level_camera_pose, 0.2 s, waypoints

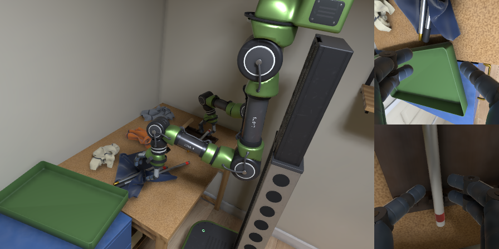R 230 875 1344, -13 99 8, -85 -15 51, 28, tips 0 -23 145, 12 22 146, -12 22 146. L -91 745 800, -42 88 24, 64 47 -61, 59, tips 0 39 145, 12 -38 147, -12 -38 147. Base. Camera 939, 7 52 85, 99 -13 0
R558719586487599508415485551028t500500500i500500500m500500500 L477686450458588524564547439059t500500500i500500500m500500500 B500500500

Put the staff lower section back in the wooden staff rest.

R555714584488599507415486551027 L477686450457587524563548439060i500499500 B501500500
